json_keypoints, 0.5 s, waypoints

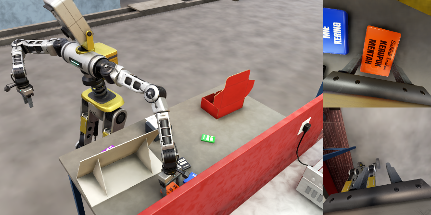R 329 -235 139, 0 0 -100, 1 -100 0, 50. L 153 741 19, 1 15 -99, 100 -8 0, 82. Base. Camera 839 1229 1117, -62 -52 -59, -66 75 3
{"right": {"points": [328.6, -234.3, 258.7, 328.8, -200.1, 138.5, 329.4, -269.6, 138.8]}, "left": {"points": [152.0, 722.8, 138.0, 204.2, 736.9, 19.4, 102.6, 745.0, 19.4]}, "base": [0.0, 0.0, 0.000]}

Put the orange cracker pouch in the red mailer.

{"right": {"points": [328.6, -234.4, 258.6, 328.9, -200.1, 138.5, 329.4, -269.7, 138.8]}, "left": {"points": [174.8, 712.6, 234.6, 224.8, 725.3, 116.1, 129.5, 736.6, 115.9]}, "base": [-0.2, 0.0, 0.000]}
